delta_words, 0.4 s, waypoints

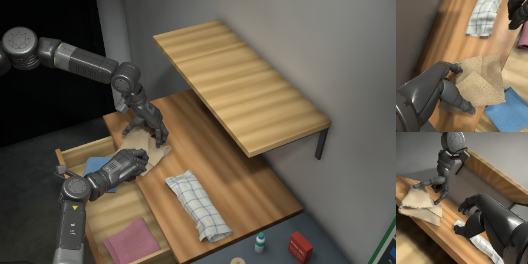R -175 901 829, 42 77 48, 51 -64 58, 37, tips 15 20 124, 24 71 125, 6 71 125, -10 40 66, -21 39 59. L -180 951 1005, -34 94 4, -93 -34 10, 96, tips 15 12 123, 24 -101 126, 6 -107 125, -10 -40 66, -21 -39 60. Base. Camera 1771, 0 68 73, 100 1 0

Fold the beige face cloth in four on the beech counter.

R right 20 down 16 away 18 tipnear 1 tipleft 1 close 14t500507500i500492500m500492500r500500500l500500499 L right 0 tipleft 1t500500500i499504501m500500500r500500500l499500499 B500500500
